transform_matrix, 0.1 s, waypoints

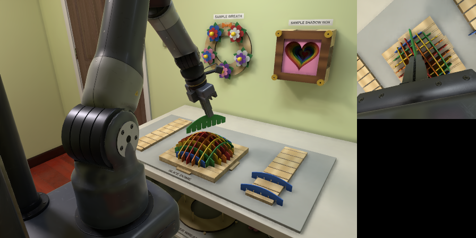R 540 83 179, 35 -13 -93, -34 -94 0, 2. Base. Camera -180 -404 518, 69 61 -38, 64 -76 -5
matrix: 0.876 -0.336 0.347 0.540 -0.311 -0.942 -0.127 0.083 0.370 0.004 -0.929 0.179; gripper: 0.002
base: 0.000 0.000 0.000

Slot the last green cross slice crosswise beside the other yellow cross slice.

matrix: 0.924 -0.115 0.365 0.533 -0.106 -0.993 -0.046 0.132 0.368 0.004 -0.930 0.181; gripper: 0.000
